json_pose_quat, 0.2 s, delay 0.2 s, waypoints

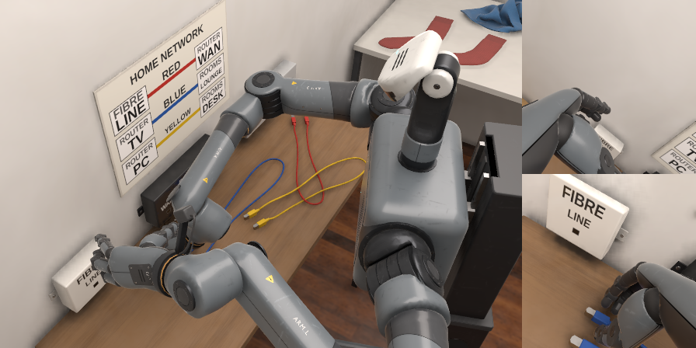R 544 86 24, 6 20 -98, 95 -32 0, 25, tips 17 26 124, 25 67 124, 6 68 124, -13 40 67. L 493 247 366, 28 -82 -49, -91 -39 13, 96, tips 17 13 122, 29 -106 123, 6 -107 125, -18 -107 121. Base. Camera 188 758 1077, 14 -69 -71, -98 -19 0
{"right": {"position": [0.544, 0.086, 0.024], "rotation": [0.062, -0.807, -0.581, -0.082], "gripper": 0.025, "thumb": [0.017, 0.026, 0.124], "index": [0.025, 0.067, 0.124], "middle": [0.006, 0.068, 0.124], "ring": [-0.013, 0.040, 0.067]}, "left": {"position": [0.493, 0.247, 0.366], "rotation": [0.324, 0.740, -0.445, 0.386], "gripper": 0.096, "thumb": [0.017, 0.013, 0.122], "index": [0.029, -0.106, 0.123], "middle": [0.006, -0.107, 0.125], "ring": [-0.018, -0.107, 0.121]}, "base": [0.000, 0.000, 0.000]}

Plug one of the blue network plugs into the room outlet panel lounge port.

{"right": {"position": [0.544, 0.085, 0.015], "rotation": [0.062, -0.807, -0.581, -0.084], "thumb": [0.017, 0.027, 0.123], "index": [0.025, 0.067, 0.125]}, "left": {"position": [0.493, 0.246, 0.366]}}
